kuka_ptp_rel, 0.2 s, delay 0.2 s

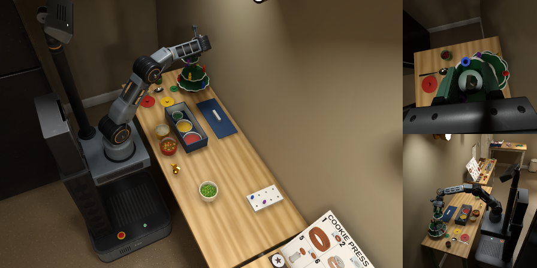R joints -18 35 65 -134 -70 -84, 583 300 303, 0 71 -70, 100 -2 -1, 37. Torso joints 484. Base. Camera -54 -964 1397, 31 52 -79, 89 -45 6

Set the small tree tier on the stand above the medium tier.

PTP_REL {A1 -0.35, A2 2.84, A3 -2.63, A4 0.01, A5 0.40, A6 0.10}
GRIP(27.2)
